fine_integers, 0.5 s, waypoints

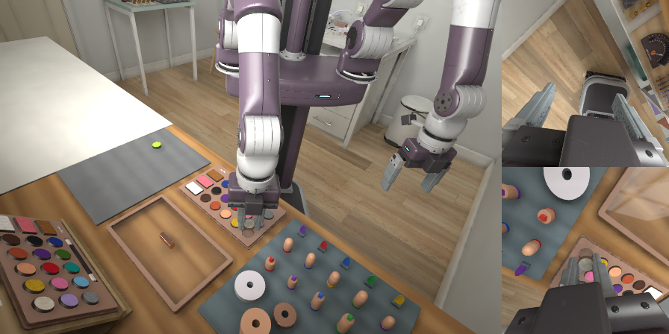R 533 -147 793, -1 0 -100, 0 -100 0, 24. L 430 238 825, 0 0 -100, 0 -100 0, 94. Base. Camera 901 -189 1265, -76 7 -65, 2 100 8
53321,-14659,79298,31404,13,-132,2438,42976,23781,82471,31414,-4,-28,9400,0,0,0

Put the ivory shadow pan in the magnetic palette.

53253,-14673,77260,31481,22,-151,33,42957,23748,82488,31424,-2,-26,9400,8,7,8
